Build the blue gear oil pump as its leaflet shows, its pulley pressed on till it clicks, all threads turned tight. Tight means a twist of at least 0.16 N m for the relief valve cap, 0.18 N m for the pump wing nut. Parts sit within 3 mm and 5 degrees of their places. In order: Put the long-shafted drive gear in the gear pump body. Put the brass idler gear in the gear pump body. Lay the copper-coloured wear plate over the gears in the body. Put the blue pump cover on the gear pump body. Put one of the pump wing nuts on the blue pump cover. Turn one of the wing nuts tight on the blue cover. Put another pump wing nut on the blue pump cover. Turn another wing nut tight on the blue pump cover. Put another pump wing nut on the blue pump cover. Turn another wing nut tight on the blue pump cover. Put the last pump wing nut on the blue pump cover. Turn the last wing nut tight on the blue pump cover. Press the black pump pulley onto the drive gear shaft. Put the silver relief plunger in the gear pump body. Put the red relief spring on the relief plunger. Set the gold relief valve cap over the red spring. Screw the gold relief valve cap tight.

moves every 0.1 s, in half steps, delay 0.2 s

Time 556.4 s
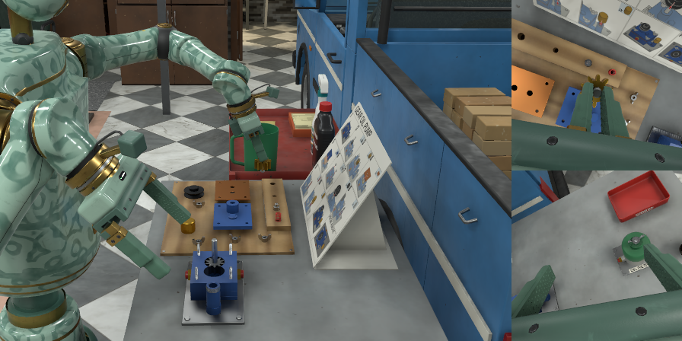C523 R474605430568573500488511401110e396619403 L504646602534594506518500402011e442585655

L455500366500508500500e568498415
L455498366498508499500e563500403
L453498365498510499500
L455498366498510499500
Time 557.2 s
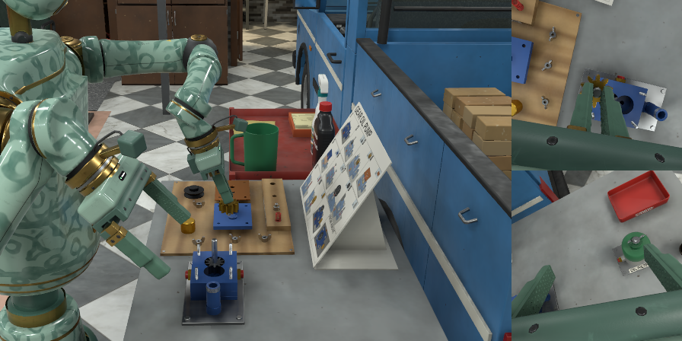C523 R474605430568573499488511401110e396619404 L485647545534594502506501400011e468585614

L488576465498510499500e502522456
L495566490498508499500e499522483
L500544500
L499522502
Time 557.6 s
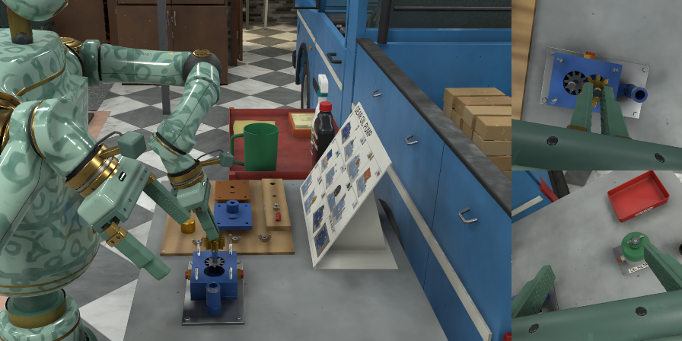C523 R474605430568573500488511401110e396619403 L479660528534594500499501400011e470590596

L499506502500502500500
hold
hold
L499500502
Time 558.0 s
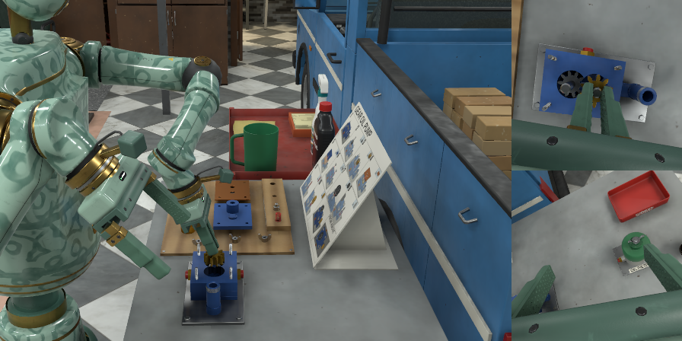C523 R474605430568573500488511401110e396619403 L479666527534594499497500400011e470593596

L500504500
L500508500
L500510500
L497510501
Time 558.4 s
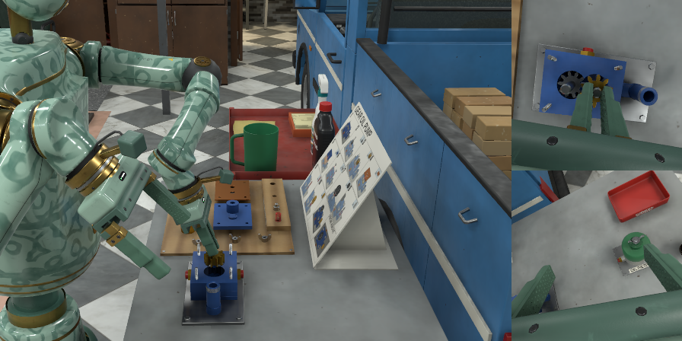C523 R474605430568573500488511401110e396619403 L479667527534594499496500400011e470593596

L497508501
L498508499
L500510500
L500510500
